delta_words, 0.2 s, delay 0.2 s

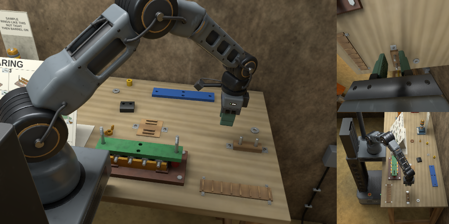R 198 558 721, -4 100 0, 13 0 99, 30. Base. Camera 1522, 2 60 80, 100 -3 0

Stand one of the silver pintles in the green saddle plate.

R right 52 down 35 near 11 tipright 2 B500500500
